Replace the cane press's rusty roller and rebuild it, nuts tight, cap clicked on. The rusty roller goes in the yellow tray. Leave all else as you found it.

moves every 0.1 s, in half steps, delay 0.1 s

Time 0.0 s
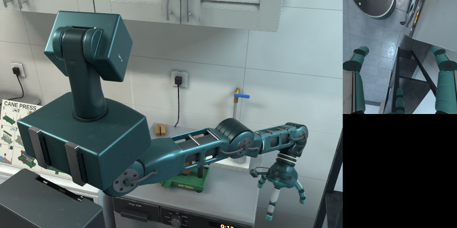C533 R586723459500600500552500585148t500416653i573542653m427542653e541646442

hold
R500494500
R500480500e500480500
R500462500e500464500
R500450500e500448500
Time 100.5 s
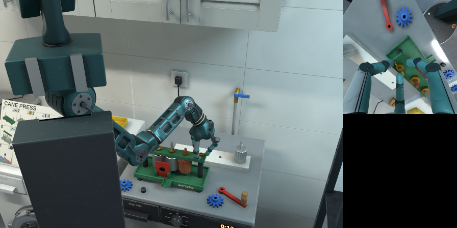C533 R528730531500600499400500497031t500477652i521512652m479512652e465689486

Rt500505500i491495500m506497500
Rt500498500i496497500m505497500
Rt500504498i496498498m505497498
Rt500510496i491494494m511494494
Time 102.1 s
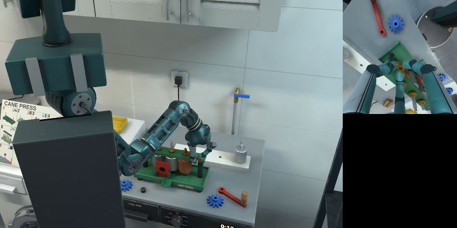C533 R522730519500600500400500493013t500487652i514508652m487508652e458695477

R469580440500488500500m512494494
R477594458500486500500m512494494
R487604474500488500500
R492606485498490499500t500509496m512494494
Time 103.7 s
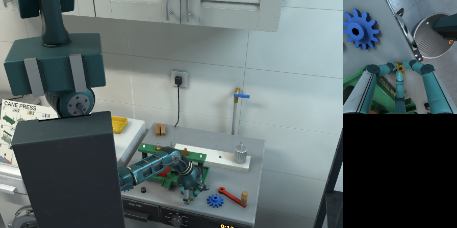C533 R515766504501600500402501478014t500487652i514508652m486508652e444701462

Rt500498500i502501500m498501500
R500500500t500497500i502501500m498501500
R498498499t500492500i505503500m495503500
R498490499t500485500i511506500m489507500
R500482500
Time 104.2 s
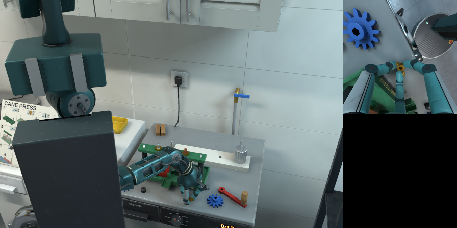C533 R515766504500600499402500478020t500483652i517510652m484509652e444702462

R500480500t500493500i505503500m494504500
R500482500
R500488500
hold
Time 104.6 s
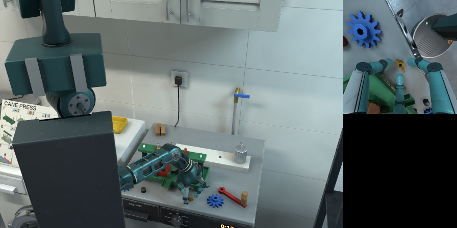C533 R515763504500600499402500478041t500471652i525515652m475514652e444702462

hold
hold
R500478500t500494500i505503500m495503500
R500452500t500488500i510506500m490506500
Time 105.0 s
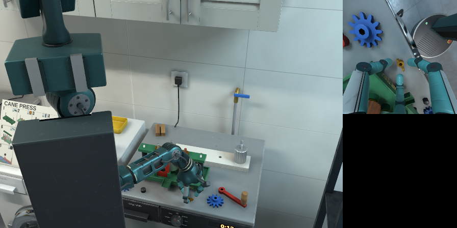C533 R515762504500600499402500478041t500471652i525514652m475514652e444702462

R500422500t500484500i514508500m486508500
R497404501t500482500i516509500m484509500
R495394504t500482500i517510500m483510500
R490394510t500487500
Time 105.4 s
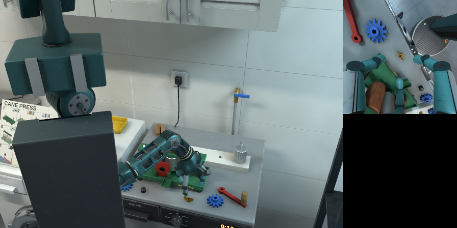C533 R514745504501600500402501478077t500452652i540523652m460523652e444701462

R480398521
R468404533t500497500
R451428548
R440450565
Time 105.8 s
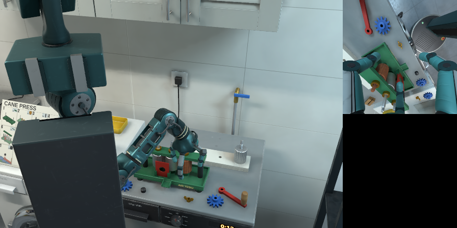C533 R508724510501600500402501478099t500442653i550529652m450529652e449700468

R442466582
R454470593
R474474602
R492484603
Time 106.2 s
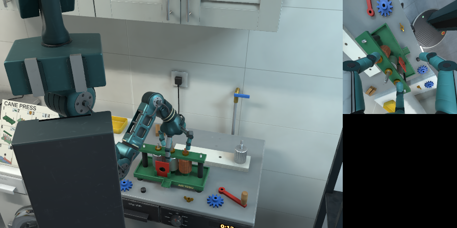C533 R498717528501600499402501478099t500442653i550529652m450529652e450696480

R502508588
R504534568
R502546538
R500546516
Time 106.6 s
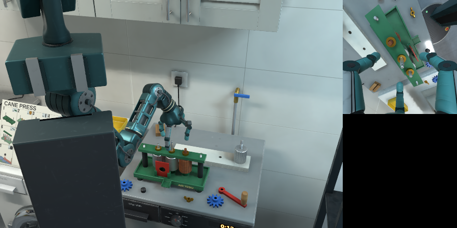C533 R499721543500600498402500478099t500442653i550529652m450529652e452693488

R501530503
hold
hold
hold
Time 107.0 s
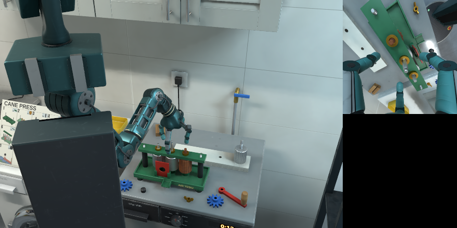C533 R499726544500600499402500478099t500442653i550529652m450529652e451693487

hold
hold
R498500499
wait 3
R500520500t500506500i495497500m505497500
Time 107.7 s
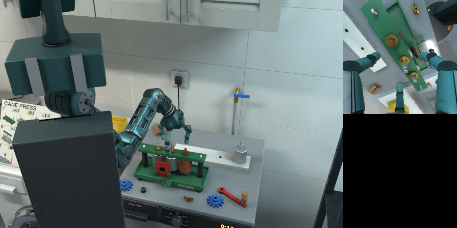C533 R499726544500600499402500478099t500442653i550529652m450529652e451693487

R498538499502500501500t500512500i490494500m510494500
R499544497t500512500i489494500m511494500
R500534500t500511500i490494500m511494500
R500520500t500511500i490494500m510494500
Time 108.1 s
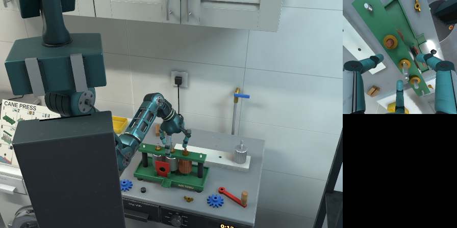C533 R499733543500600500402500478078t500453653i541524652m459523652e450695485

R500508500t500512500i490494500m510494500
Rt500512500i490494500m510494500
Rt500513500i501501500m510494500
Rt500503499i495497499m503498499
